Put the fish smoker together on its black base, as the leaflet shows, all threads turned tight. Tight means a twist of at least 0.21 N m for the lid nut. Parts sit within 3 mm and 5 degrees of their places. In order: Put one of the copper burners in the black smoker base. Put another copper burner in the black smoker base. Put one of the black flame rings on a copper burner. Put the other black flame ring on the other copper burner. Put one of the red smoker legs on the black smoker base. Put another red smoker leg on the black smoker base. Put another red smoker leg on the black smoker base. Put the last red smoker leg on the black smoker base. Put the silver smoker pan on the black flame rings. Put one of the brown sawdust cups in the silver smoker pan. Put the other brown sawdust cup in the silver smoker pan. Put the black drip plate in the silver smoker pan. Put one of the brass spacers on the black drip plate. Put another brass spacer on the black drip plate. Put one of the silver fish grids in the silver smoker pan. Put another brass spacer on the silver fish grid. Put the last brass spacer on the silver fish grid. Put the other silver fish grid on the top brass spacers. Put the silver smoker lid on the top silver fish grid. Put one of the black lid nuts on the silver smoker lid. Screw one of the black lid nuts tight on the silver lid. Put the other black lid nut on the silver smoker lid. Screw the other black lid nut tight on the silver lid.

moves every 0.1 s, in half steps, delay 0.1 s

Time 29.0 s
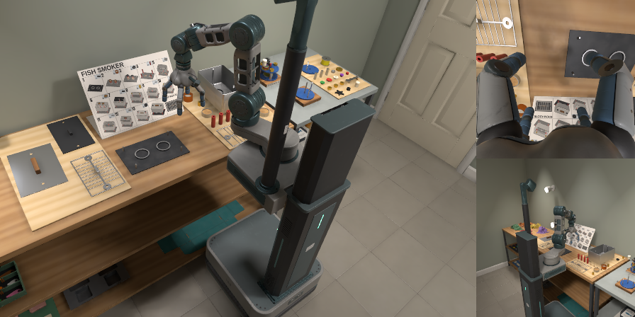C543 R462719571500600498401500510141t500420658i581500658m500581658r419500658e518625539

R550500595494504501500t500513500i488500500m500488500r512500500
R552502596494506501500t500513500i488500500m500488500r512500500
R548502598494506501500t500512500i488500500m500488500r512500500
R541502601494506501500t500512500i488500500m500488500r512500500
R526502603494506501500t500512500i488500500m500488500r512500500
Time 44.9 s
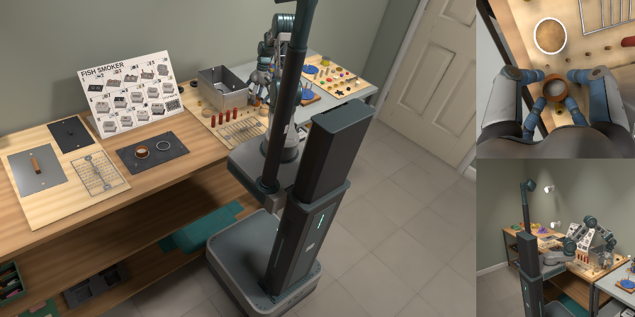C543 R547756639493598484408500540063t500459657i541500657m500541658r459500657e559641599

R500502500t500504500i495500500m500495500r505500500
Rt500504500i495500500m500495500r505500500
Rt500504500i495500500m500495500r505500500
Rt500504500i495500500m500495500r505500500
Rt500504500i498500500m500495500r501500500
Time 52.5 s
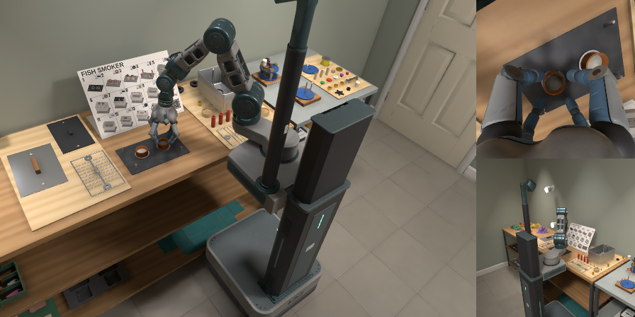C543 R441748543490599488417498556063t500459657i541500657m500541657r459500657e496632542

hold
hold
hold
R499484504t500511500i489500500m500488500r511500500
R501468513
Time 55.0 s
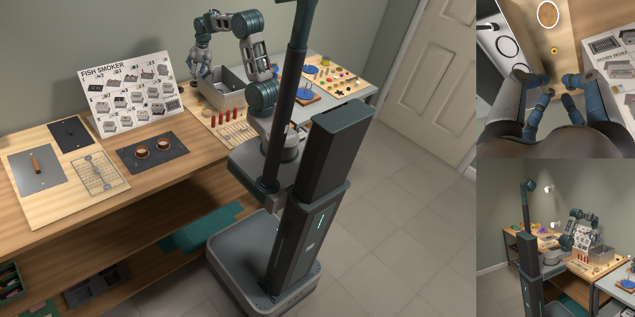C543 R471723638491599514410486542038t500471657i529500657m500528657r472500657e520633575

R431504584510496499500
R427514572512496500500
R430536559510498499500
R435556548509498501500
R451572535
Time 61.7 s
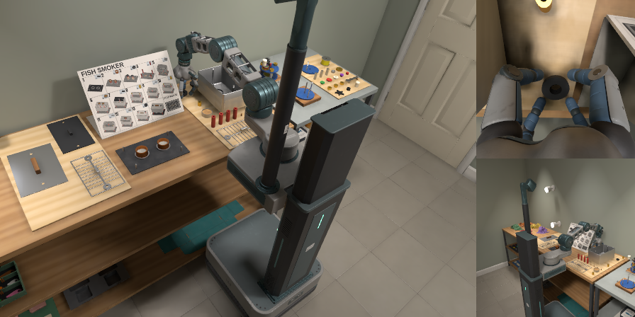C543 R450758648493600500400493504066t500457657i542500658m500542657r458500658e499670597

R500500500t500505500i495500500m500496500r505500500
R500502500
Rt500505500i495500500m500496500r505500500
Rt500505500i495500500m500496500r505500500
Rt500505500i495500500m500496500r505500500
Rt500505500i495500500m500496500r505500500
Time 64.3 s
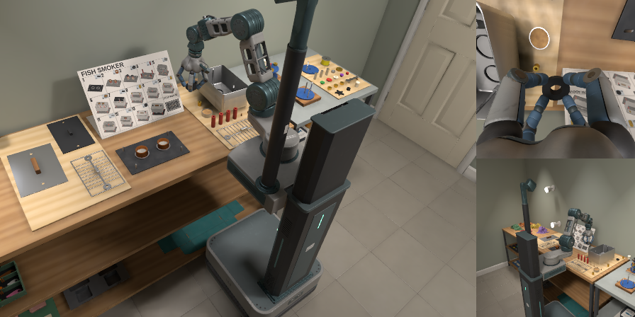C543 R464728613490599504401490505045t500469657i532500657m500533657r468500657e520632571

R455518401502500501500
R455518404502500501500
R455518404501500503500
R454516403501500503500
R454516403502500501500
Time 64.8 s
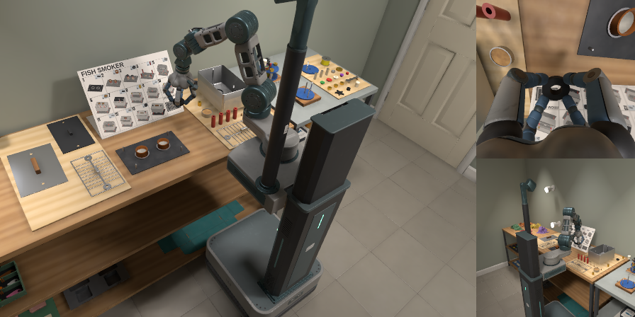C543 R452733587488599506401488505045t500469657i532500657m500533657r468500657e514629558

R453518404503500502500
R453518404
R453518404502500501500
R450518405503502502500
R450518405
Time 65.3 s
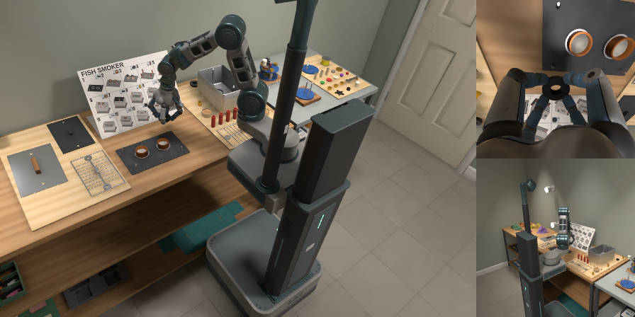C543 R439738562487599509401487505045t500469657i532500657m500533657r468500657e505630546

R450516405502500504500
R450516408
R451516410
R456516418502500501500
R465516434503500502500
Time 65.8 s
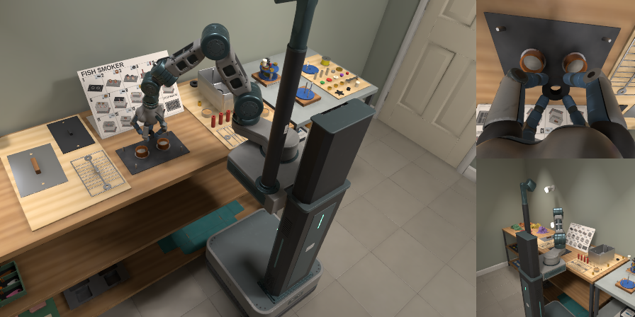C543 R426743537486598510401485506045t500469657i532500657m500533657r468500657e493633533

R474516449
R484514470
R493514488
R498510499
hold
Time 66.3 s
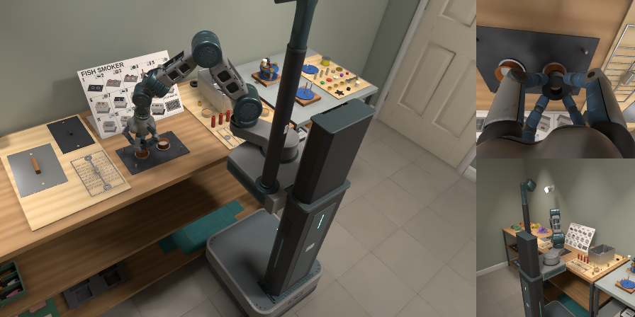C543 R420747528485598512401484505045t500469657i532500657m500533657r468500657e486637525

hold
hold
hold
R503506499501500503500
R503512499501500506500
R503514499
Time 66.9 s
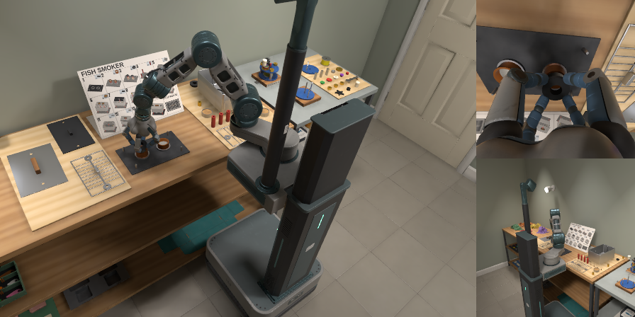C543 R421748528483598512402483505045t500469657i532500657m500533657r468500657e485637525

R503512499
R503508495
R507502493
R503502495493500496500
R499504502488500490500
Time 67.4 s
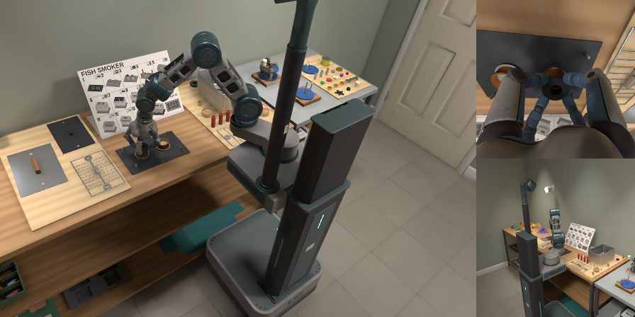C543 R422750527482598512402482505045t500469657i532500657m500533657r468500657e485637525

R496506509486500488500
R497506508485500490500
R498506506490500493500
R498508503i484499494m500485494r516499494
hold
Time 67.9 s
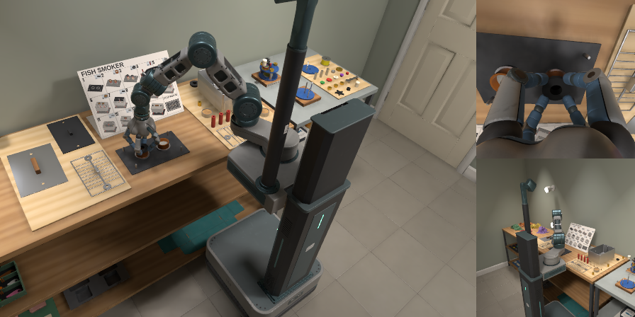C543 R421752528491600501401491507045t500469657i532500657m500533657r468500657e482640530

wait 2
Rt500506498i488499496m500489496r512499496
Rt500502500i496500499m500496499r504500499
R500498500t500499500i501500500m500501500r499500500
Rt500497500i503500500m500503500r497500500
R500488500t500495500i505500500m500505500r495500500
R502478501t500490500i510500500m500510500r490500500
R502472501t500492500i508500500m500506500r492500500
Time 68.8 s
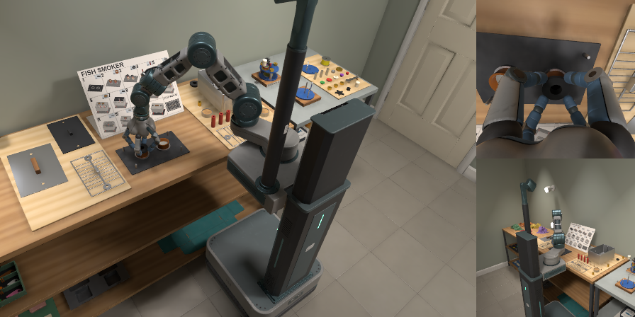C543 R421751528491600501401490507052t500465657i535500658m500536657r465500658e482640530

R500476500i504500500r496500500
R500486500
R500494500
hold
hold
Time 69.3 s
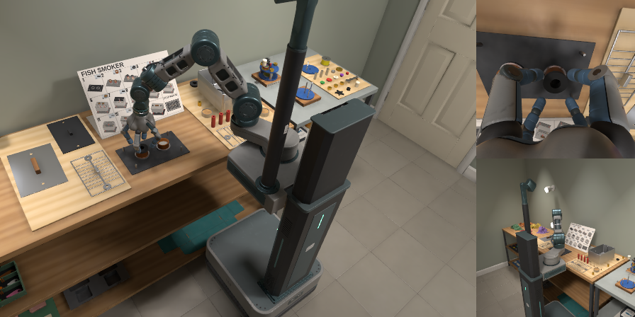C543 R421746528490600501401490507065t500457657i542500658m500542657r458500658e484638530

R503488507t500505500i493500499m500495500r507500499
R505476518500498500500t500511500i487500499m500489500r513500499
R515472546503488499500t500511500i488500500m500489500r512500500
R524476573504476501500t500501500i498500500m500498500r502500500
R533476591504470501500t500504499i493500498m500493498r507500498
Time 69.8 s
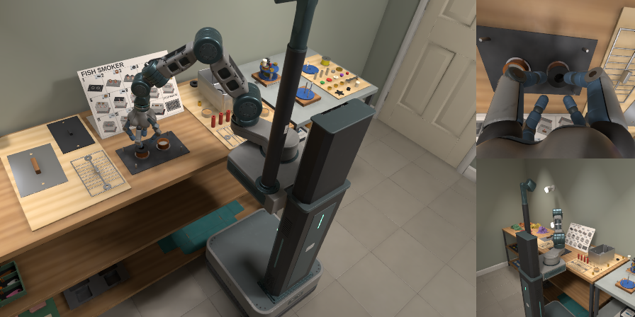C543 R422742532490600502401490503047t500467657i532500657m500533657r468500657e487636532

R540474596506468499500t500501500i498500500m500498500r502500500
R546474595507466497500t500506499i492500498m500492498r508500498
R548476594508466498500t500508497i489500496m500489496r511500496
R551476593507466500500t500500501i500500501m500500501r501500500
R554474593506466499500t500502500i497500500m500497500r503500500
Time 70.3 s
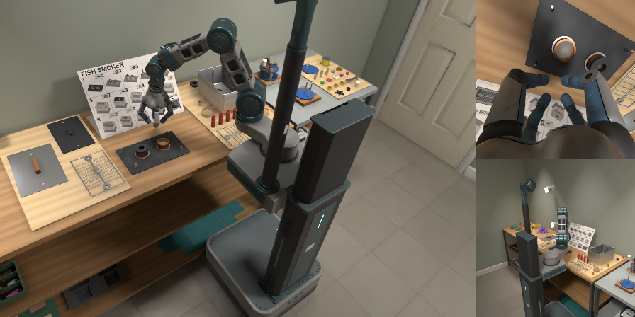C543 R433736557490599504404492473033t500473656i524500655m500525655r476500655e499632545

R555474591507466497500t500497501i503500502m500503502r496500502
R553474590508466498500t500499501i505500502m500504502r495500502
R553474590508466498500m500504502
R552474592507466497500
R551476593507466497500
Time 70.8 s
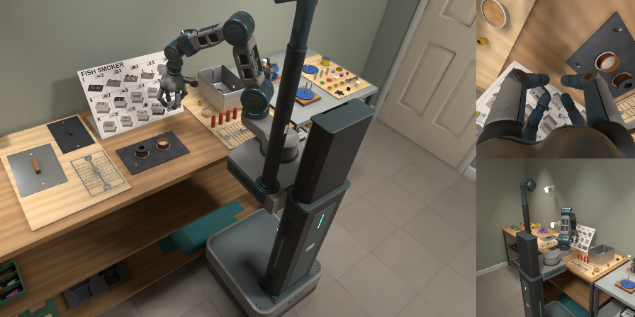C543 R447729582489599507417495444037t500471657i527500657m500527657r473500657e513629555

R548476594507466497500
R545474596508466498500
R543476598508466498500
R538476599508466496500
R532480600508466496500
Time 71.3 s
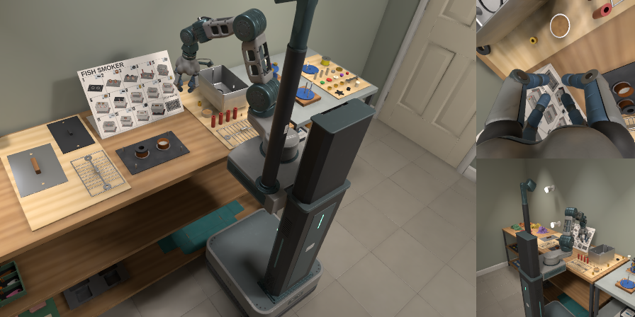C543 R460722607488599510439501421038t500471658i529500658m500528658r472500657e522629564

R526490603508466496500
R519498606508464498500
R511506608508464498500
R501508608509466497500
R492510607508466496500
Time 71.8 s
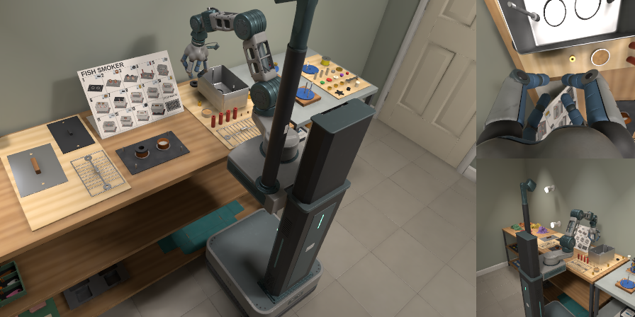C543 R467720635488599512468508406038t500471658i529500658m500528658r472500657e522635578

R483510606508466496500
R477512597509468497500
R472516582508472498500
R472538565507478497500
R476562551506482499500
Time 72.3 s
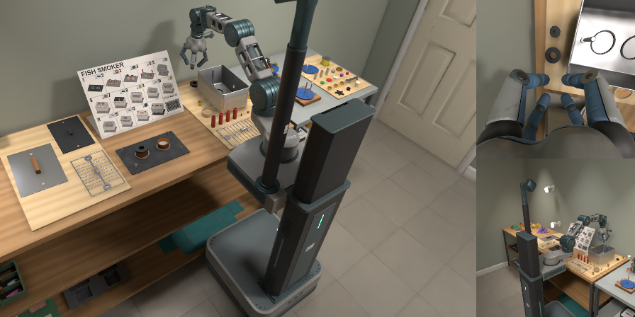C543 R463723662488598515497514401038t500471658i529500658m500528658r472500657e513652595

R478578541506486499500
R482580534504492501500
R486574522503496499500
R491562511502498501500
R495540504
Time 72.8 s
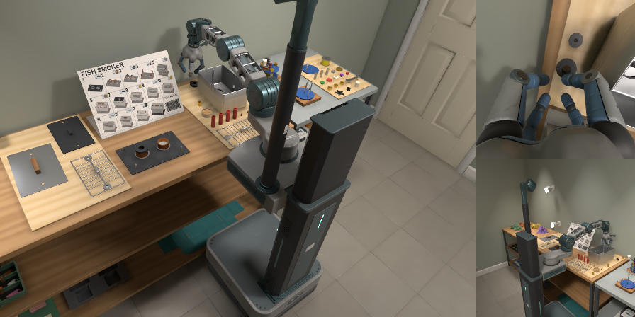C543 R458742672488598516508517402038t500471658i529500658m500528658r472500657e507673602

R499524502
R499512502
hold
hold
hold
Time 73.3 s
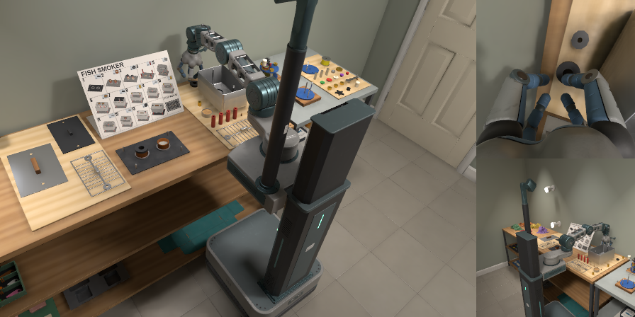C543 R457748673488598516508517402038t500471658i529500658m500528658r472500657e506676603

R497514498
R494526498
R496534499
R499534502
R500526500
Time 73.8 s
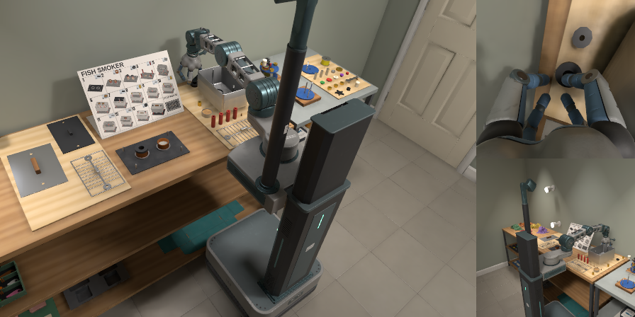C543 R457754672488598516508517402038t500471658i529500658m500528658r472500657e505679603

R498516499
R493506496
R488502492
R479500484
R469500477
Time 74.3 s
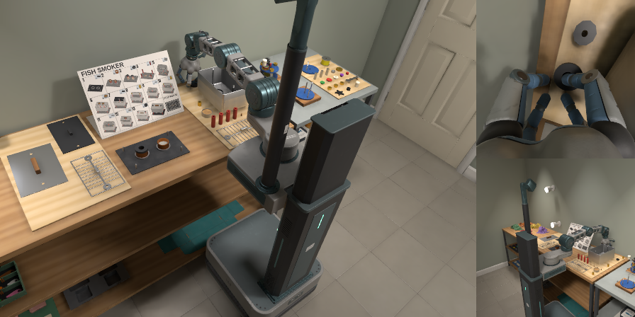C543 R455757671488598516508517402038t500471658i529500658m500528658r472500657e505681603

R464500474
R464500474
R466500475
R467500474
R468500472
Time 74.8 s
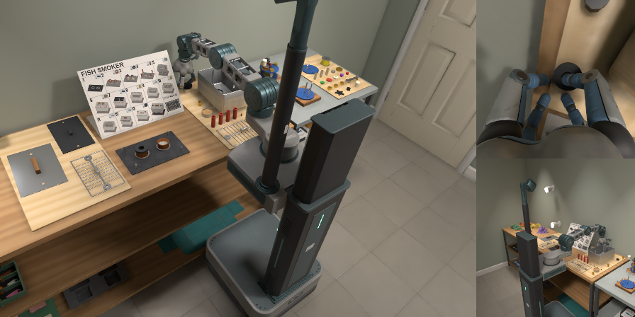C543 R446757665488598516508517402038t500471658i529500658m500528658r472500657e499680599

R474498471
R492500468
R513500466
R524498468
R524498470
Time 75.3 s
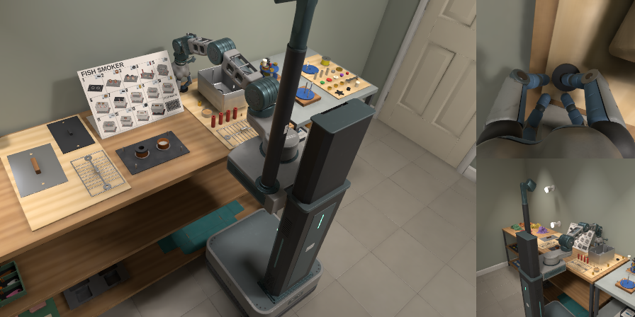C543 R444757656488598517508518402038t500471658i529500658m500528658r472500657e498672596

R516500479500500500500
R510498488
R504492493
R501482498
R500474500
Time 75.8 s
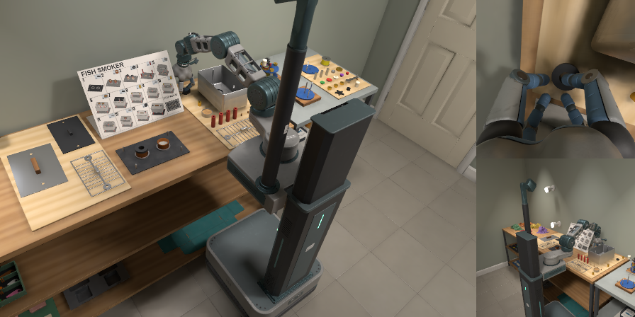C543 R447756652487598517508518402038t500471658i529500658m500528658r472500657e501664594

R500470500e508492498
R500476500
R502484501
R500494500
hold
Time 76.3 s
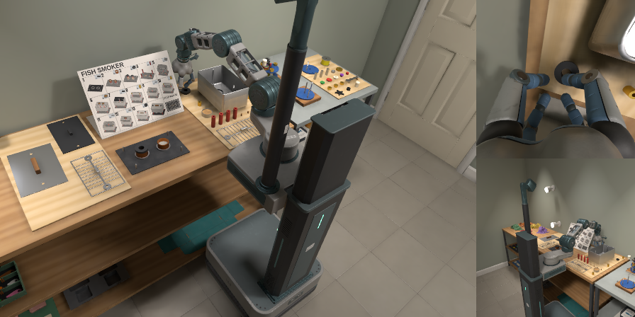C543 R447750652487598517508518402038t500471658i529500658m500528658r472500657e503662593

hold
hold
R500482500t500489500i511500500m500512500r488500500
R500464500t500486500i514500500m500514500r486500500
R506442502r488500500
R509434504500504500500
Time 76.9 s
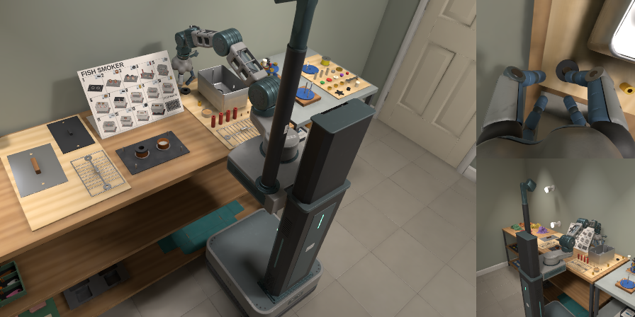C543 R447745652487598517508518402060t500460658i539500658m500539658r461500657e503660592

R512454503496514499500t500499500
R508482503490526501500
R505498503489532502500
R506500502490534501500
R509498501488536500500
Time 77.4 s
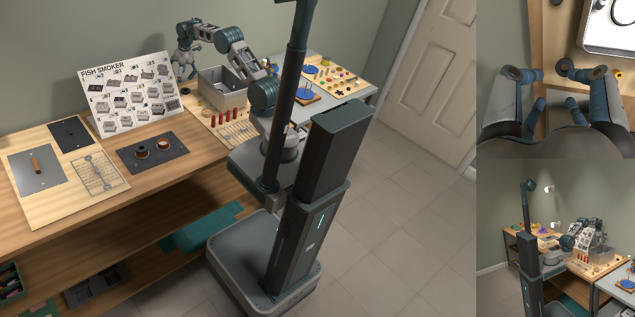C543 R449737653489599513489512401065t500458658i543500658m500542658r458500657e504658592

R508500503488538500500
R507502504490536501500
R507502504491536499500
R508502503491534499500
R506508502491530499500
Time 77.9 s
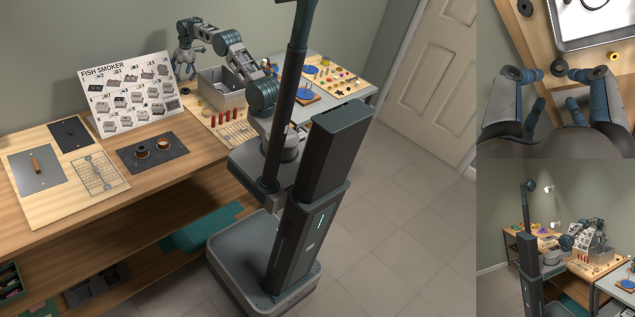C543 R451737654493600507456503410065t500458658i543500658m500542658r458500657e503662595

R511530502494520498500
R511554502
R508566503500502500500
R503560502
R500544500500500500500
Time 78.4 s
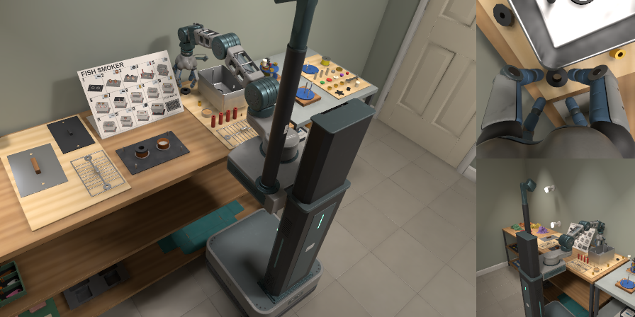C543 R454748654494600504446500416065t500458658i543500658m500542658r458500657e502667597

R498526499
R500512500
hold
hold
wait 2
R500482500
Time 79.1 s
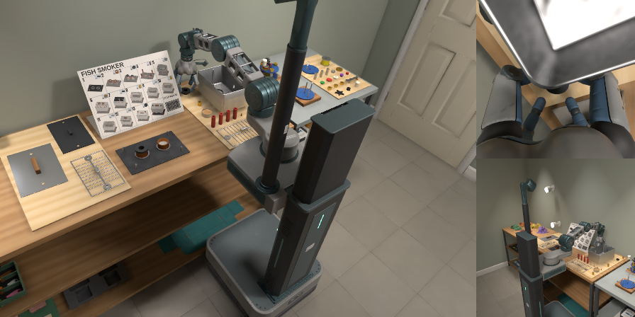C543 R453753654494600504446500416065t500458658i543500658m500542658r458500657e502670598

R500464500
R501440498
R500422500
R500410500
R500416500500502500500
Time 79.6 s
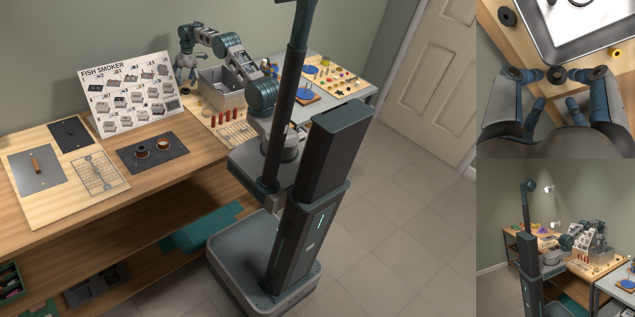C543 R454742654494600504446500416065t500458658i543500658m500542658r458500657e503665597

R500444500498512499500
R500474500497522501500
R500494500497528501500
R501500498499530502500
R501502498500530500500
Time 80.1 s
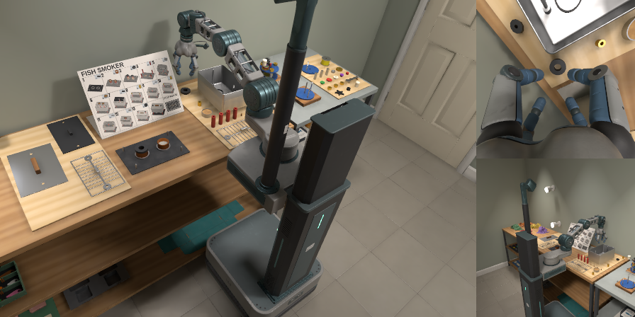C543 R454729654494600504435499424065t500458658i543500658m500542658r458500657e503663596

R500500500500530500500
R500500500497532501500
R500500500497532501500
R500500500500530500500
R498500499500530500500
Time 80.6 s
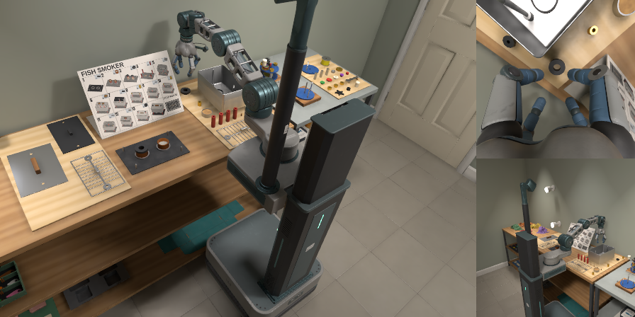C543 R454729654495600504416498446065t500458658i543500658m500542658r458500657e502663595

R500500500499530502500
R502500501499530502500
R502500501500530500500
R499500497500530500500
R498500499499530502500
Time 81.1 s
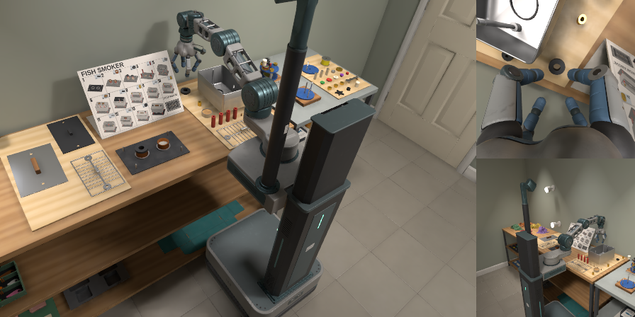C543 R454729654496600505404497472065t500458658i543500658m500542658r458500657e501662594

R500498500499532502500
R500500500499532502500
R500500500500530500500
R502500501500530500500
R500500500499530502500
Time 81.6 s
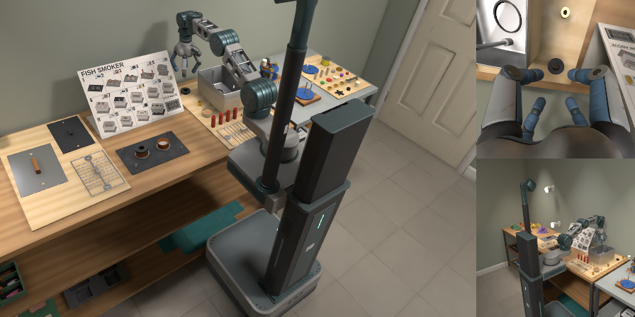C543 R453729654496600506400496500065t500458658i543500658m500542658r458500657e500662593

R498500499499530502500
R498500499500530500500
R500500500500530500500
R501504498499530502500
R503526499499522502500
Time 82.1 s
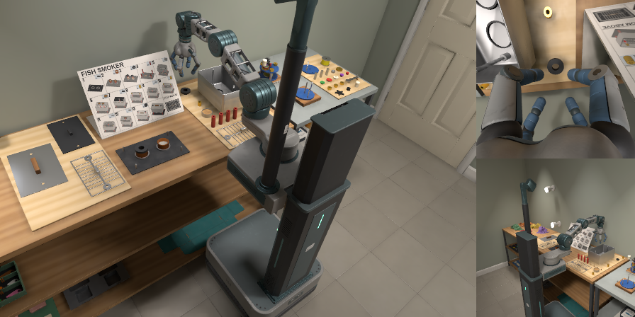C543 R453729654497600506404496528065t500458658i543500658m500542658r458500657e499662592

R500552500500512500500
R498572499
R500580500502502501500
R500574500
R500560500
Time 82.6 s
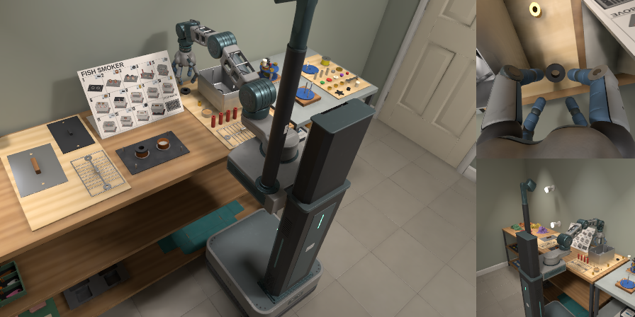C543 R453743654498600506408495539065t500458658i543500658m500542658r458500657e498665593

R500542500
R500526500
R500512500
hold
hold
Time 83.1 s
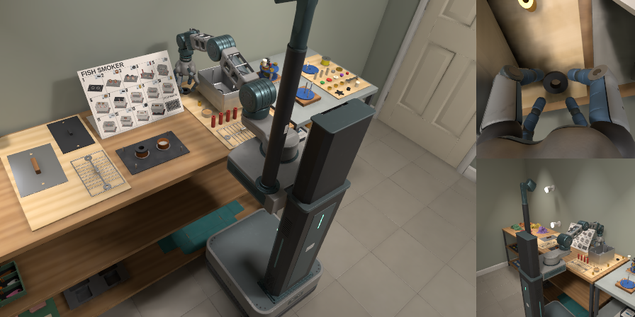C543 R453754654497600507408495539065t500458658i543500658m500542658r458500657e497668595

hold
hold
R500512500498500499500
R502524501
R502526501
R500518500
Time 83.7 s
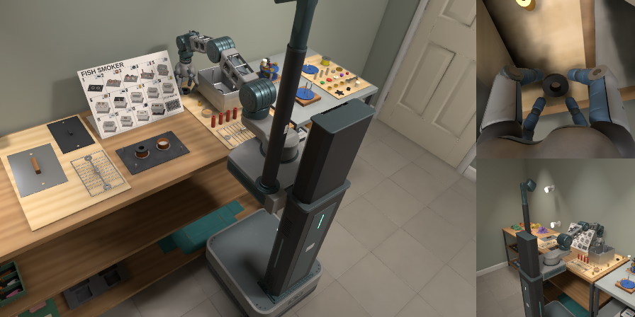C543 R453757654498600506408496539065t500458658i543500658m500542658r458500657e497670595

R500510500
hold
R500500500
hold
Rt500505500i494500500m500494500r505500500
hold
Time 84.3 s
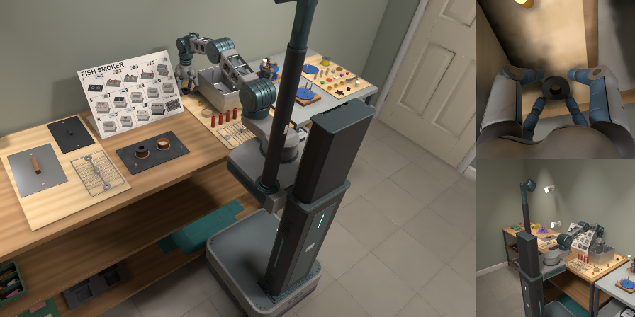C543 R453759654498600506408495539065t500458658i543500658m500542658r458500657e497672595

R500502500t500505500i494500500r505500500
Rt500505500i494500500m500494500r505500500
Rt500505500i494500500m500495500r505500500
Rt500505500i494500500m500495500r505500500
Rt500501500i497500500m500499500r505500500
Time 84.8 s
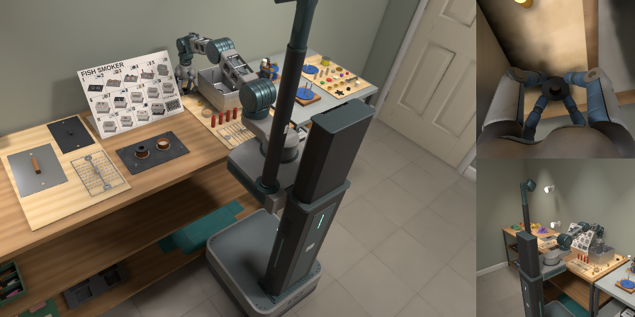C543 R453759654498600506408495539049t500466658i534500658m500534658r465500658e497672595

R500498500t500503499i495500498m500495498r504500499
R500492500t500507497i489500496m500489496r509500496
R500480500t500511496i484500494m500483494r515500494
R500464500i484500494m500483494r515500494
R500438500m500484494
R500416500
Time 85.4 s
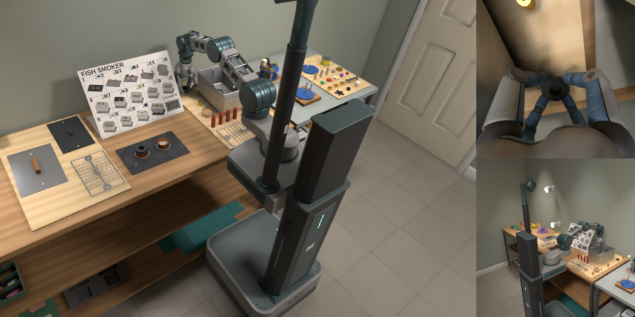C543 R453755654498600506408495539045t500468657i532500658m500532657r467500657e497670595

R501406498
R504408498
R515418488
R531430475
R551448455503500499500
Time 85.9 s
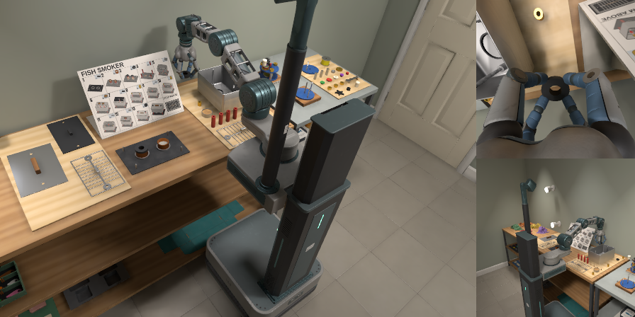C543 R455732653497600506408495539045t500468657i532500658m500532657r467500657e500660592

R567466438
R572484420503500499500
R570496412
R559506400501500498500e555438426
R544512393503500499500
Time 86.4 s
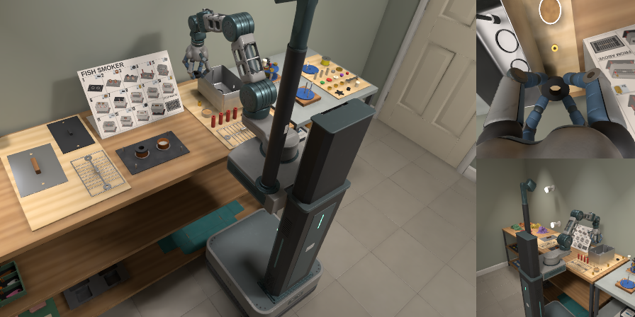C543 R471724636497599509408493539045t500468657i532500658m500532657r467500657e513636575

R523516388
R502520387501500498500
R483522388501500498500
R469522391503500499500
R457520395
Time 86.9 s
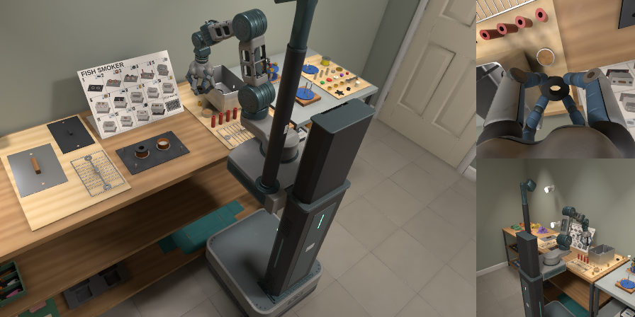C543 R475729607496599513408492539045t500468657i532500658m500532657r467500657e521626556

R449520399503500499500
R443522405
R438522404503500499500
R437520406
R437520406502500501500
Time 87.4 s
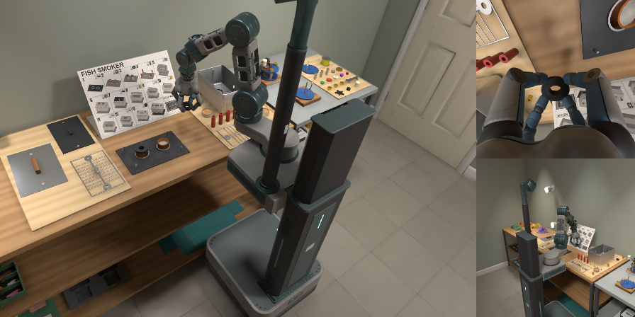C543 R461734581497599516408490539045t500468657i532500658m500532657r467500657e513626544

R437520406503500502500
R443520405504500501500
R451520403
R460520407503500502500
R474526423
